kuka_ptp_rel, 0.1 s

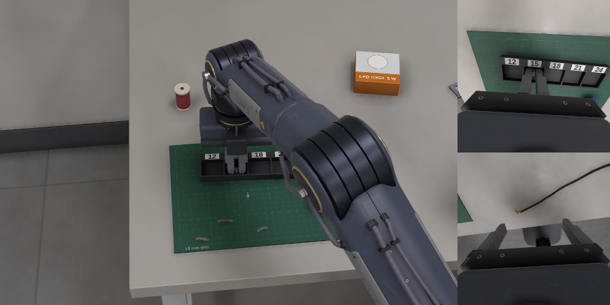R joints -42 40 -4 77 -14 76 44, 441 61 133, 0 0 -100, 0 -100 0, 110. L joints 21 43 -6 58 -15 71 -21, 551 477 18, 0 0 -100, 1 -100 0, 7. Torso joints 393. Camera -237 492 987, 64 0 -77, -3 -100 -2

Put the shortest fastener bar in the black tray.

L: PTP_REL {A1 -0.23, A2 -0.36, A3 0.01, A4 -0.56, A5 0.01, A6 0.95, A7 -0.03}
L: GRIP(8.7)
